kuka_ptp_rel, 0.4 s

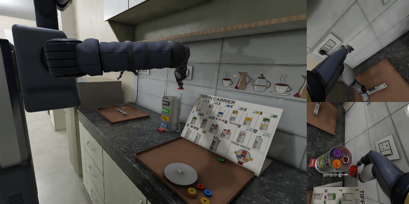R joints 95 24 -87 64 92 -57 -23, 712 -92 307, 22 -14 -97, 53 85 0, 7, tips 13 32 124, 17 62 126, 7 46 62, -10 43 56, -22 41 51. L joints 74 70 -61 107 63 -66 36, 590 356 317, 17 0 -98, -98 3 -17, 96, tips 15 37 106, 21 -130 107, 4 -131 108, -13 -131 105, -30 -124 84. Torso joints 794. Base. Camera -26 -742 426, 61 76 -23, 78 -62 4

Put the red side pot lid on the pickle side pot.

R: PTP_REL {A1 -5.64, A2 -11.33, A3 3.56, A4 -15.89, A5 3.09, A6 1.27, A7 -14.82}
R: GRIP(0.0)
L: PTP_REL {A1 0.07, A2 -0.11, A3 -0.01, A4 0.10, A5 -0.12, A6 -0.18, A7 0.14}
